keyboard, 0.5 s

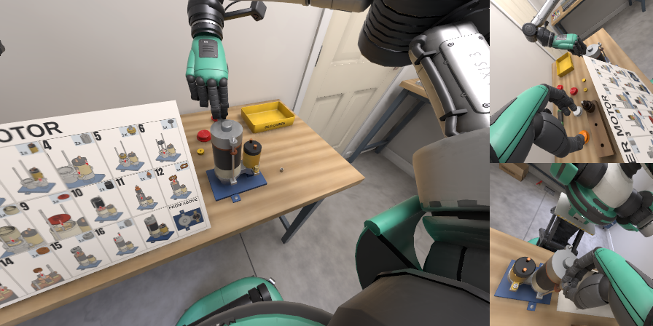R -47 206 340, 0 100 0, 11 0 -99, 1, tips 14 39 124, 24 56 125, 6 55 124, -10 40 63, -21 40 58. L -365 84 234, -1 100 1, -84 0 -55, 41, tips 15 -19 124, 24 -75 126, 6 -75 126, -10 -40 66, -21 -39 59. Base. Camera 420, 4 75 66, 100 -5 0

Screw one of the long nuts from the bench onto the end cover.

R> d1 e64 x1 thumb 1 2 -1 ring 0 0 -4 little 0 1 -4 L> x1
